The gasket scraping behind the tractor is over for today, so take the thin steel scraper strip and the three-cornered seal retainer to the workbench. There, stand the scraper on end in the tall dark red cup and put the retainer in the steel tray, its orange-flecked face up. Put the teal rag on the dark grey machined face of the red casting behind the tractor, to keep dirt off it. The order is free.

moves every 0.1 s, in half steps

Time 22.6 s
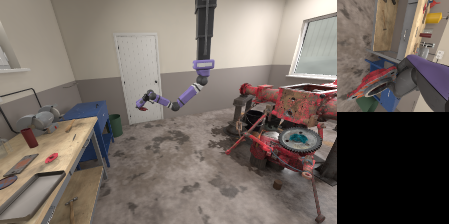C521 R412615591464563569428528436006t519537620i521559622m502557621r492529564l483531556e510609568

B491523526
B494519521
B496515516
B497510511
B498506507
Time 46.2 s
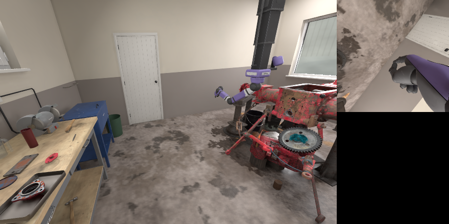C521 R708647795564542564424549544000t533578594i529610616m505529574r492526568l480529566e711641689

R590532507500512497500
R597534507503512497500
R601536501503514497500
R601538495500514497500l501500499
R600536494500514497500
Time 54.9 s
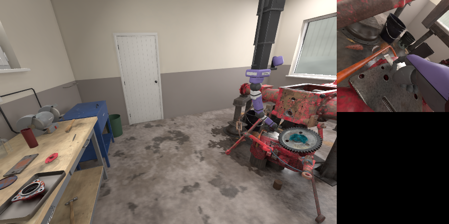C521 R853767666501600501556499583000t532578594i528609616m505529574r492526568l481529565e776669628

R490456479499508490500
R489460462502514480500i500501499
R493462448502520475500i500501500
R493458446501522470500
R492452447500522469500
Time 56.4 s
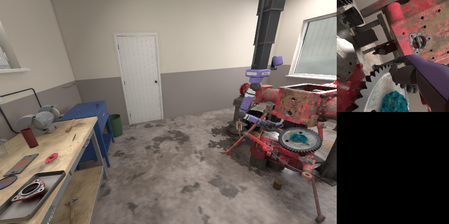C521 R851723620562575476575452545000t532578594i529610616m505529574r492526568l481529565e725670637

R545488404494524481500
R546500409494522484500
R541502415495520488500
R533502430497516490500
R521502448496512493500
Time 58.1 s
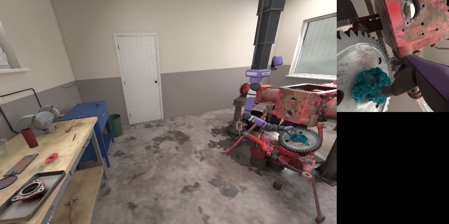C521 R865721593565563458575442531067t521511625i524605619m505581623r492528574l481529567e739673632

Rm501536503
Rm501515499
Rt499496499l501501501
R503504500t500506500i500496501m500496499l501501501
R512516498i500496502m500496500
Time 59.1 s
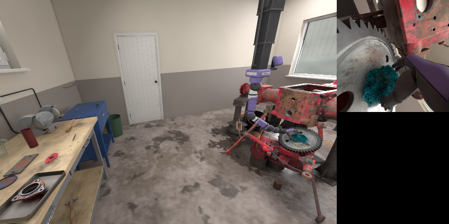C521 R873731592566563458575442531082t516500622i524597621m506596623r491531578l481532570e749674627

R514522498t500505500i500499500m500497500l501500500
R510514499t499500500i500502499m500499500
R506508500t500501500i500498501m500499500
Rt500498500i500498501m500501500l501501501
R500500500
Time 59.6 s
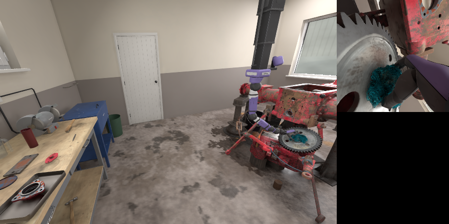C521 R874734592566563458575442531079t515501622i524595622m506595623r491531578l482532570e753673625

hold
Rt500506500i500495501m500494500
Rt500512500i500488501m500488500
Ri500488501m500488500
Rt500510500i500487500m500488500
Rt500508500i500487500m500488500
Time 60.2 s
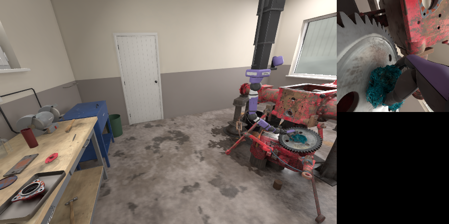C521 R874734592565563458575442531058t515509622i524583623m506582623r491531578l482532571e753673625

Ri500487500m500488500
Rt500507500i499487500m500488500
Rt501509500i499501500m500495500
Rt501501500i499497500
Rt501508498i499493499m500496498r500500498l501500499
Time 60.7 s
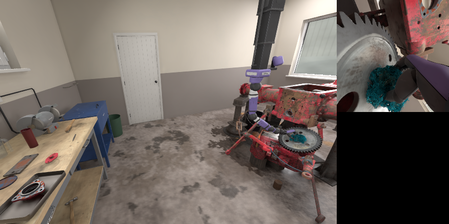C521 R874734592565563458575442531045t515514623i524577623m506569623r491531578l482532571e753673625

Rt501514497i499487498m500492497r501499496l502499496
Rt501518496i499487498m500491497
Rt501515497r500499496l502499496
Rt501512498i500492499m500495499r500499496l502499496
Rt501511498i500493499m500496499r500499496l501499496
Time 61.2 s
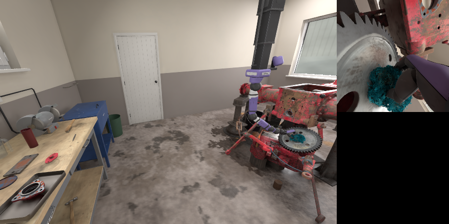C521 R874734592565563458575442531027t515522621i523566622m506561621r492530573l483531565e753673625

Rt501511498i500493499m500495499r500499496l501499496
Rt501512498i499493499r500499496l501500497
Ri499493499m500495499r500499496l501500497
Rt501512497i499492499r500499496
Rt501513497i499492499m499495499r500499496l500501498
Ri499492499m499495499r500500496
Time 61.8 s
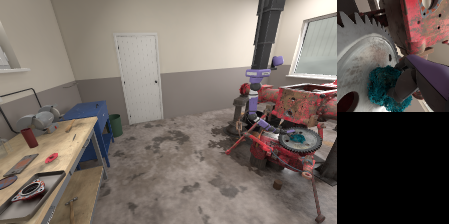C521 R874734592565563458575442531021t515524621i523563623m506558621r492528567l483530558e753673625

Rt501513497i499492498m499495499l500501499
Ri499492498m500495499l500501499
Rt501511498m500496499r499500497
Rt501510498i500495499m500497499
Rt501508499m500498500
Rt501507499i500496499m500499500r500501499
Rt500505499i500496499r500501500l501500502
Rt500505499m500499500r500501502l501500504
Rt500505499i499497499r500501503l501500506
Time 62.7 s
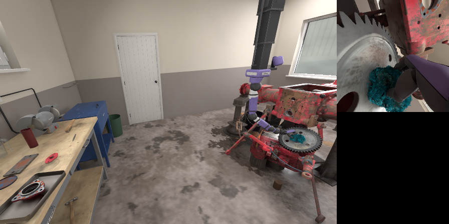C521 R874734592565563458575442531023t515522622i524563623m506557622r492529565l483531558e753673625

Rt500505500r500501504l501500506
Rm500499500r500500504l500500506
Rt501506499r499500503
Rt501507499
Rm500498499
R499498498t501508499i500495500r500500499
R497490500r500500498l501500500
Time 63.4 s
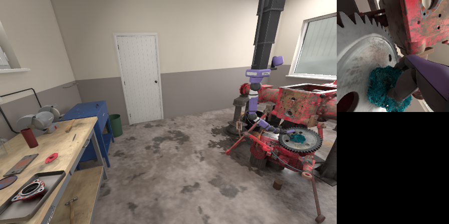C521 R874733592565563458575442531026t515521622i524564623m506558623r491530572l482531564e753673625

R494482500
R492476499t500507499
R489472496t500506499r500500499
R488472495i499496499m500499500r500501500l500501502
R488476495t500506499r500500501l500501503
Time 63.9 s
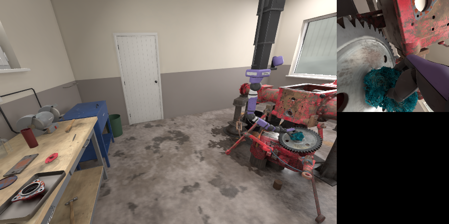C521 R872728591565563458576442531025t515520623i524563623m506557622r492530572l483531564e748674628

R493484498r500500501
Rt500505499r500500501l500500503
Rr500500501
R500498497r500500501
Rl501501502
Rr500500501
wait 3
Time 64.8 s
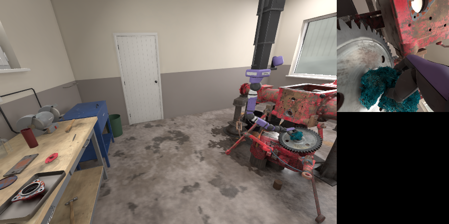C521 R871726591566563458575442531026t515519623i524563623m506557623r492530576l482532568e747674628

R500496503t500507498
R500492506t500512498i499494499m500497499r500500499l501500500
R499490511t501518496i499491498m500494497r500499496l501500497
R500488516t501520495i499490497m499493496l501499496
R500486518m499493497r500499496l501499496
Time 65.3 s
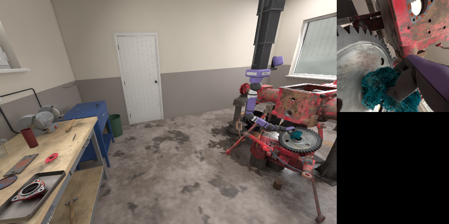C521 R871724594565563458575442531017t516525622i524559622m506555621r492530573l483531565e745674629

R500486518i499492498r500499496l501500496
R500488518t501516496r500499496l501500496
R502488514r500499496l501500496
Rt501515496m500495498r500499496l501500496
R500496503t501512497i499495499m500496499r500499496
Rt501510498i499496499m500497500r500500496
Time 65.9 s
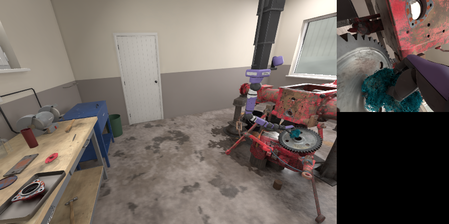C521 R872722597565563458575442531016t515525622i524557622m506554622r492528567l484531558e743673630

Rt500508498i499497499m500498500r500501498l500500501
Rt500508498i500497499r499501500l500500504
Rt501510498m500497499r499501503l500500505
R498496504t501516496i499494498m499495498
R498494507t502521494i498491497m499492496r500500498l501500501
R498492510t502521494r500500496l501500498
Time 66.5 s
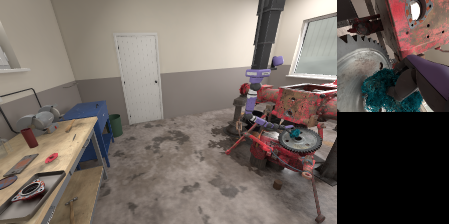C521 R872721598565563458575442531015t515525622i524556621m506552622r492529569l483531561e743673630

R498492510l501500497
R496492511r500500496
R496492511r500500496l500500499
R498492510l500500499
R498492510r500500497
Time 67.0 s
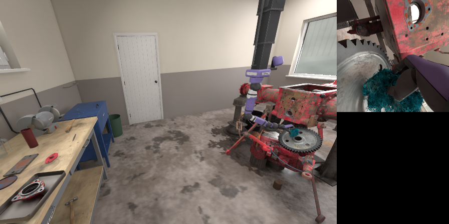C521 R871720600565563458575442531014t515525622i524556621m506552622r492529565l483531557e741673630

R498492510
R498492513
R499490511
R499490511
R498490513
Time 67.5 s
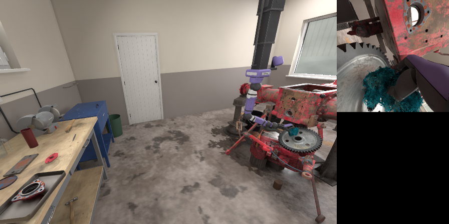C521 R871718602566562458575442531012t515527622i523556621m506552622r492529564l483531557e740673630

R496490511
R496496508
R500498506
R499498508
R498496507
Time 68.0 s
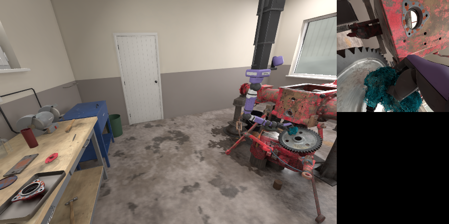C521 R870716605565563458575442531011t515527622i523556621m506552622r492529564l483531557e738673630

R498496504
hold
hold
hold
R499502517503496500500
R497502537505490503500
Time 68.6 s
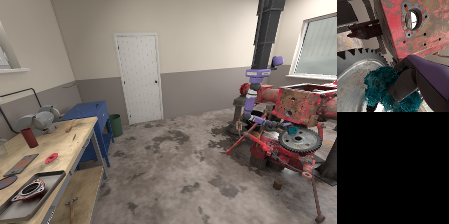C521 R870716606566563459575442531011t515527622i523555621m506551622r492529564l483531557e737673630

R491502557508484506500
R488504573511482507500
R483506582512478508500
R479504586512476508500
R475502584512476511500
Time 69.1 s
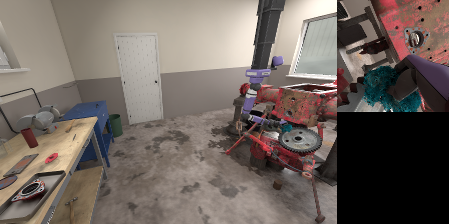C521 R866718626567571477573444539011t515528622i523555621m506551622r492529564l483531557e732672630

R472504584510476512500
R473510583512478514500
R478522582511478517500
R488536576511478522500
R499550567512478527500
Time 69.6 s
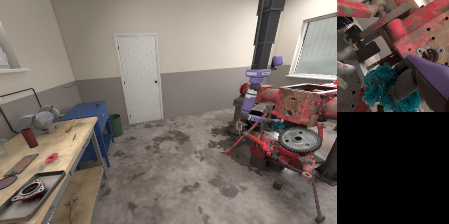C521 R859723649558582497572451549011t515528622i523555621m506551622r492529564l483531557e731672628

R510558555510482531500
R516562547509486532500
R521562540507488533500
R523560533507488533500
R523554527506490535500
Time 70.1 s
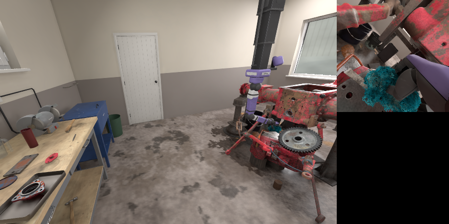C521 R862740662531595510577469556011t515528622i523555621m506551622r492529564l483531557e749674628

R522552523504490536500
R521548522503492531500
R523546517502494524500
R519542513501496517500
R516538510501498510500
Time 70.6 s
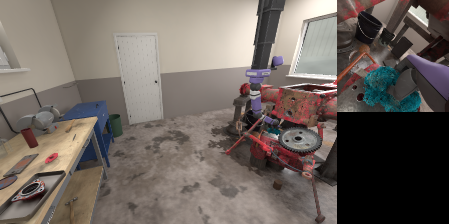C521 R866753667505599513579488560011t515528622i523555621m506551622r492529564l483531557e772670629

R512538505
R511538504
R508530501
R508520501
hold
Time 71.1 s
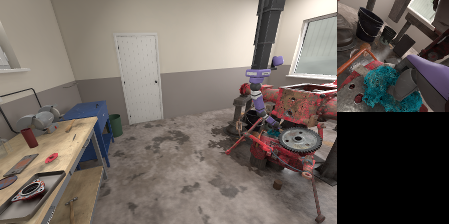C521 R869761668504599514579489561011t516528622i523555621m506551621r492529564l483531557e783666629

R499506498
hold
hold
Ri499494498m500496498
Rt500503500i501507502m500509503r500500502l500500502
Rt499484503i501528502m501529505r500500503l500500505
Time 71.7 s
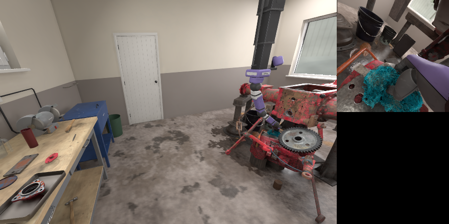C521 R869761668504599513579489561013t516527622i524558622m507553622r492529565l483531557e783666629

Rt499465501i502539499m500548502r499501510l500501512
Rt499464499i499538495m500538500r499501507l500501508
Rt500472496i498525495m499521498r499501506
Rt501482495i498510497m499511498r500502506l500501502
R497502500t500490495i500502499m500506498r500502506l500501502
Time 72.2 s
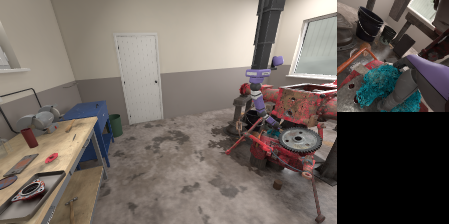C521 R869761668504599513579489561093t516486621i523605619m506601624r491530575l482531566e783666629

Rt499500499r500502507l500501502
Rt499506502r500502506l500501504
Rt499507503m500501500
hold
Rt500503501r499501503
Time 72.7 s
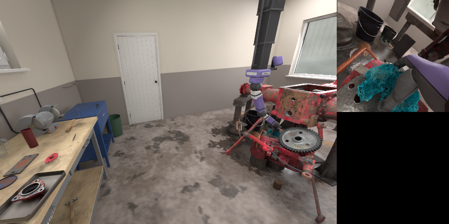C521 R869761668504599513579489561093t515489622i524604619m506605623r492532580l482533571e783666629

R498500501t500506501i500496502m500496500r499500500
R497488503t500513500i500489504m500488500r500499499
R494470505500498500500r500499498
R487450506499496498500t499511500i500490503m500489500
R481436508493490495500t499512500i500489501m500489500
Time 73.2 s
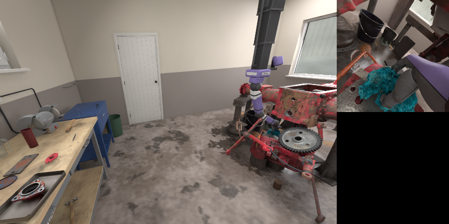C521 R868753669505599512577489562074t515503622i524591622m506592623r491532579l482533570e777669629

R472448511481478490500t500511500i500488501m500488500
R469472513472468482500t500509500i500487500m500488500
R470490515469464479500t500506500i500488500m500488500
R472496513466462479500t500505500i500489500m500488500
R476498512466462479500t500506500i500495500m500494500
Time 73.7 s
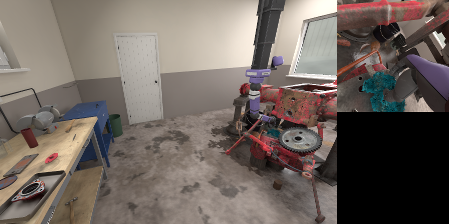C521 R860748671522597489553497585042t515516622i524572623m506572623r491532579l482533570e764672630

R476500512468462480500t500507500i500496500m500496500
R475500511469460482500t500508500
R475498508469460482500t500498500i500498500m500497500
R477498509469460482500t500504498i499496499m500495498r500499497l501499499
R477498509467460483500t500502500i500499500m500499500r500500499l501500500
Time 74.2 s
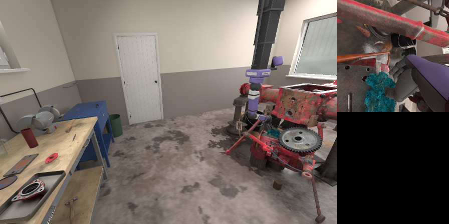C521 R855747673545586475520517596031t515522622i523568623m506567622r491531578l482532570e756673631

R478498511467458483500t501509498i500497499m500498499r500499498l501500499
R479500510469458485500t501513497i500495499m500496498r501499496l501499497
R482504510468458487500t500501500i500502500m500502500r501500500l500500501
R483508511468458490500i500504501r500500501
R488512513468456493500
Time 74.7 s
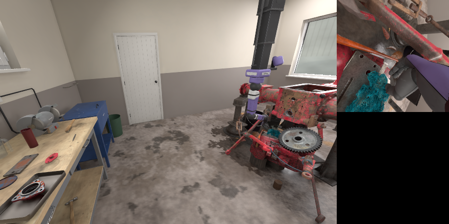C521 R850747676566571475486544588027t515527621i524569623m506569622r492531578l482532570e752673630

R489520515468456496500
R494530518469458500500
R498540520468458506500
R503546521468458512500
R504548520469460516500
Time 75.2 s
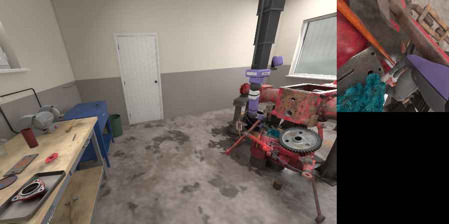C521 R849757681572567483453565559029t515526622i524570623m506569622r491531578l482532570e760672636

R501542520473462518500
R499532517477466517500
R496520514483476514500
R496512508489484509500
R498506504
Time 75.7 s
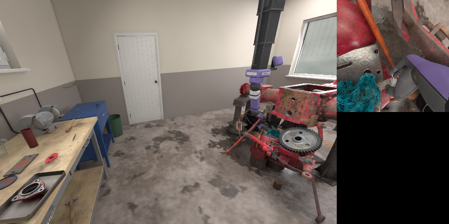C521 R849764685568573488434567535029t515526622i524570623m506570622r491531578l482532570e773668645

R499502498498498501500
hold
hold
R501500502
hold
R503506503
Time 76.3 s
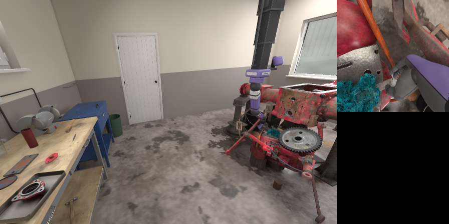C521 R849764685567573488434567534029t515526622i524570623m506570622r491531578l482532570e773668645

R506514508
R508520509
R509522508
R514520504
R528512508
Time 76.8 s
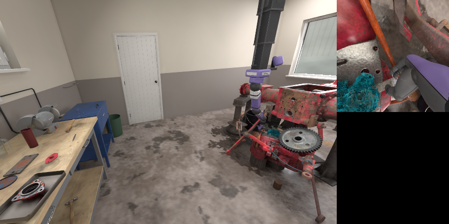C521 R851769687568573488434567534029t515526622i524570623m506570622r491531578l482532570e780665650

R531504505
R521500497
R508502488
R503502485
R505498490
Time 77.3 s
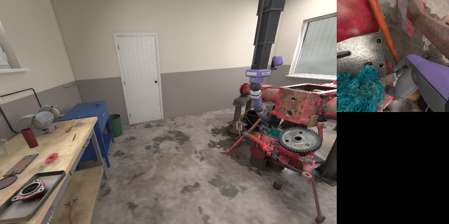C521 R856769686567573488434567534029t515526622i523569623m506570622r491531578l482532570e786661652

R505500493
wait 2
R502500499
Ri501502500
hold
R500502500t500504500i500496500m500496500
R497502500
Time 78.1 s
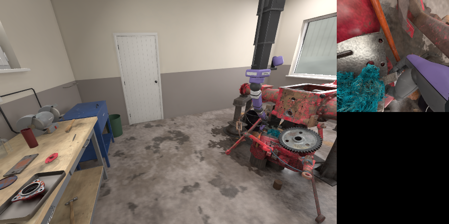C521 R856769686567573488434567534027t515526622i524568623m506569622r491531578l482532570e786662652

R496500501i500496500m500496500
R495500504t500503500i500495499m500496500
R494500505t500503500i500495499m500496500
R495500504t500503501m500496501
R496500501t500503500i500499500m500496500
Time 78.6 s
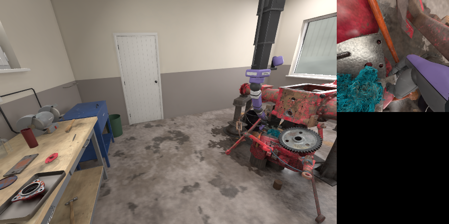C521 R855769686567573488434567534015t516532622i524561622m506562623r491531578l482532570e785662651

Rt499504500m500495500
Rt500505500m500495500
Rt499500500i500499500m500499500
R500500500t501510496m500495497r500500498l501500500
Rt503521491i498493498m499490494r500499496l501500497
Rt504528486i498489496m499485492l502499496
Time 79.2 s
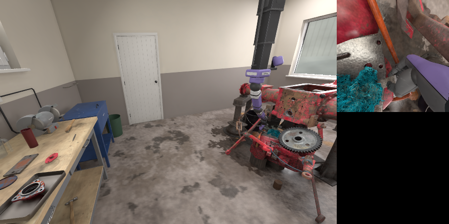C521 R855769687568573488434567534007t515536621i523559622m507558622r491531577l482532569e785662651

Rr500499496l502499496
Ri499493498m498486493r500499496l502499496
Ri499497499r500499496l501499496
Rr500499496l501499496
Rt507523489m501485493r500499496l501500497
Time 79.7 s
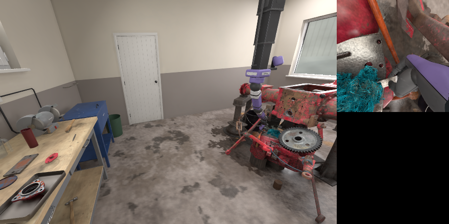C521 R855769687568572488435568534002t512539620i522554620m504557622r492529572l484530562e784663651

Ri500496499m501485492r500499496l500500498
Rr500499496l500500498
hold
Rt510523489r500500496l500501499
hold
hold
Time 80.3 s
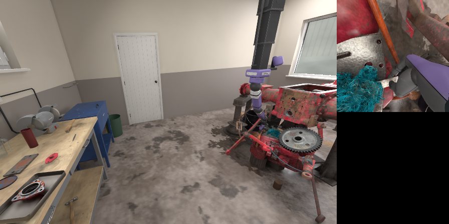C521 R855769687568572487435568534000t511540620i523553620m501557622r492528566l483531558e784663651

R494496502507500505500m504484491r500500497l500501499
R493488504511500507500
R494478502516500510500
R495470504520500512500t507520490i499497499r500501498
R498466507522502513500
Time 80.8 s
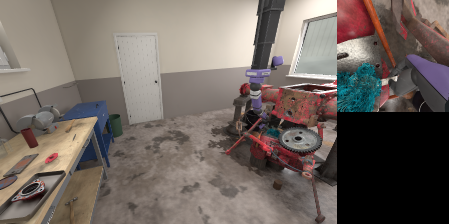C521 R854764688564577495431560540000t513543619i523553620m510557622r492528564l483531556e782665646

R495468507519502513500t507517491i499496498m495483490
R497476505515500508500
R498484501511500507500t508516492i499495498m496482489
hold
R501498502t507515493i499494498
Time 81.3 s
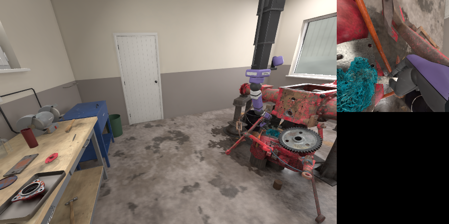C521 R853759689558581503427550547000t513544618i522555621m505557622r492529564l483531556e783665642

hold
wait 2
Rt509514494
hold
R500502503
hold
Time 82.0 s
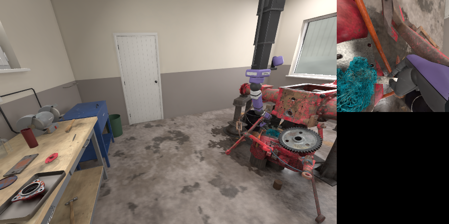C521 R853759689558582503427550547000t513543618i522554621m504557622r492529564l483531556e783665642

hold
hold
R501492502507500502500
R500482503515500505500
R499470498521500509500
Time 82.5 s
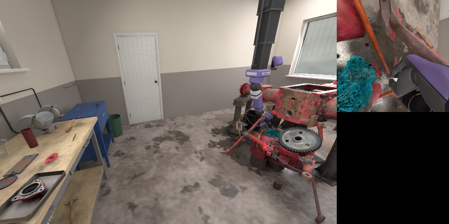C521 R853756690556583509426545550000t513543618i522554621m504557622r492529564l483531556e784665641

R492460494525502511500
R477460485523504502500
R461466478516508491500
R444468477509510482500t508514494i499492498m501483490
R439462478504512473500
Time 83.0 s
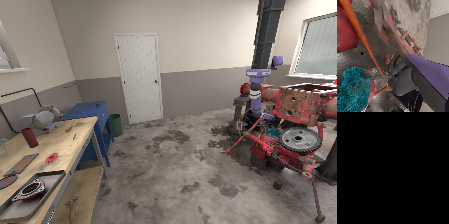C521 R845746685562577516432542560000t515543619i523555621m505554621r492529564l483531556e771670633

R439444481502512472500t507515493i498490496
R433426483502512472500t505518492i498488495m500484491
R438412492504510473500t503519492i498487495m500487493
R442404502505508475500t500520492m500493497
R450402519506504476500
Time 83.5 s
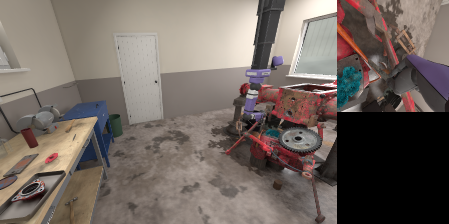C521 R829724683579560513449554567000t520542621i523556621m505548619r492529564l483531556e737673625

R456404532507500478500t499520491i498486495
R461408546507494481500t498520490i498485494m500491495
R463414558510492484500
R461418562512490487500
R458420562514490488500t497521489i496485494m499490494
